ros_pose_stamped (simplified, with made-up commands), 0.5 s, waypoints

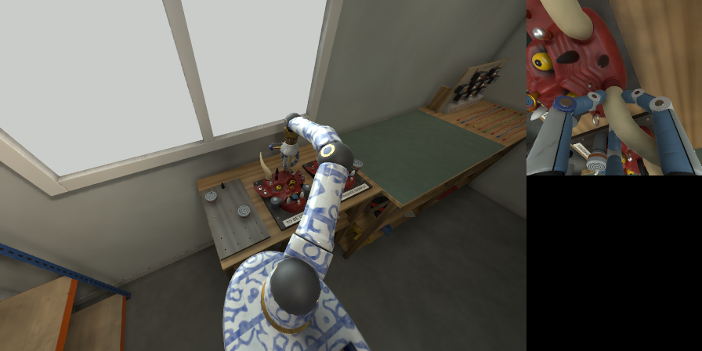R 549 -339 974, 0 0 -100, 53 -85 0, 25, tips 0 -21 146, 17 10 146, -18 11 146. Base. Camera 11 111 1611, 60 -34 -72, -49 -87 0
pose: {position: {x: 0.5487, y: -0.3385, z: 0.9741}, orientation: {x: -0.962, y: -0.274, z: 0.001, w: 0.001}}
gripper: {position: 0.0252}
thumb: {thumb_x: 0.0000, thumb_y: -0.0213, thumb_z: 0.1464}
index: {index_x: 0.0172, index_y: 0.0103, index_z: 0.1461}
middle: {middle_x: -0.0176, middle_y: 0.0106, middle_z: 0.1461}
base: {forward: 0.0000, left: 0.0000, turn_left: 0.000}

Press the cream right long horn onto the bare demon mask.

pose: {position: {x: 0.5488, y: -0.3375, z: 0.9678}, orientation: {x: -0.963, y: -0.270, z: -0.002, w: 0.004}}
gripper: {position: 0.0104}
thumb: {thumb_x: 0.0000, thumb_y: -0.0093, thumb_z: 0.1413}
index: {index_x: 0.0021, index_y: 0.0011, index_z: 0.1381}
middle: {middle_x: -0.0031, middle_y: 0.0020, middle_z: 0.1388}
base: {forward: 0.0002, left: -0.0002, turn_left: 0.000}
